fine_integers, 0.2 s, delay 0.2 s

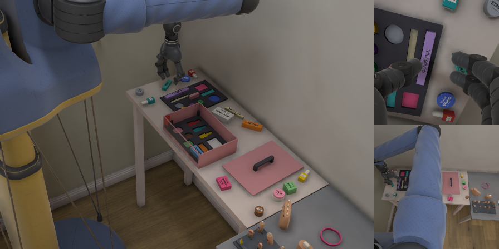R 656 87 101, 0 0 -100, -10 100 0, 41, tips 0 -32 176, 15 30 178, -15 31 178. Camera -454 -1245 1325, 51 56 -65, 76 -65 4
65609,8729,10084,1526,-31360,-71,4061,0,-3236,17633,1517,3048,17795,-1517,3103,17780

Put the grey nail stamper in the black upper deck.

57749,15689,10287,7781,-30393,-5,4099,0,-3262,17629,1517,3088,17789,-1517,3143,17774
